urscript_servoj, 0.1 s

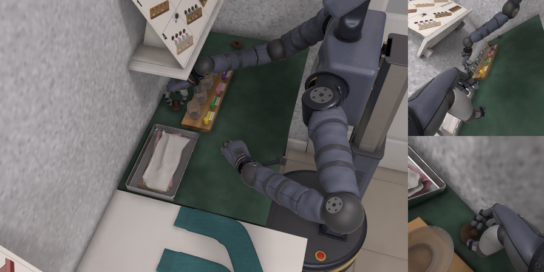R joints 39 8 -46 73 14 -58 28, 647 -12 30, 10 3 -99, 95 29 10, 30, tips 15 24 124, 24 69 126, 6 70 126, -10 40 66, -21 39 59. L joints 80 111 -116 138 128 -19 -74, 299 269 157, 21 -27 -94, -57 74 -35, 40, tips 15 -19 124, 21 -74 125, 4 -74 126, -13 -75 122, -28 -77 110. Torso joints 758. Base. Camera 67 1087 1372, 24 -57 -79, -94 -33 -5
servoj([0.6854, 0.1321, -0.7987, 1.2695, 0.2366, -1.0116, 0.4823]) # right
rq_move(174) # right
set_thumb([0.015, 0.024, 0.124]) # right
set_index([0.024, 0.069, 0.126]) # right
set_middle([0.006, 0.070, 0.126]) # right
set_ring([-0.010, 0.040, 0.066]) # right
set_little([-0.021, 0.039, 0.059]) # right
servoj([1.3978, 1.9420, -2.0324, 2.4069, 2.2427, -0.3357, -1.2993]) # left
rq_move(148) # left
set_thumb([0.015, -0.019, 0.124]) # left
set_index([0.021, -0.074, 0.125]) # left
set_middle([0.004, -0.074, 0.126]) # left
set_ring([-0.013, -0.075, 0.122]) # left
set_little([-0.028, -0.077, 0.110]) # left
set_torso([0.758])
set_base([0.000, 0.000, 0.0000])

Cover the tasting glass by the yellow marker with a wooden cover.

servoj([0.6851, 0.1311, -0.7990, 1.2674, 0.2352, -1.0092, 0.4826]) # right
set_middle([0.006, 0.070, 0.125]) # right
rq_move(149) # left
set_thumb([0.015, -0.020, 0.124]) # left
set_middle([0.004, -0.074, 0.125]) # left
set_little([-0.027, -0.076, 0.109]) # left
